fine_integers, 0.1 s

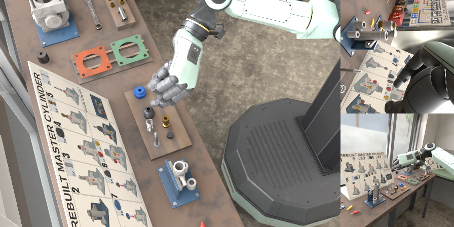R 590 12 190, 75 -4 -66, 11 99 7, 16, tips 19 31 148, 20 81 150, 8 52 89, -13 48 80. Camera 683 504 985, -13 -47 -87, -96 27 -1
58952,1160,18995,1562,22914,209,1590,1907,3148,14845,2034,8050,15014,799,5245,8930,-1322,4825,8007

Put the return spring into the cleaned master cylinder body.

58954,1158,18027,1567,22913,207,1584,1912,3140,14847,1976,8058,15021,793,5246,8920,-1324,4825,8018
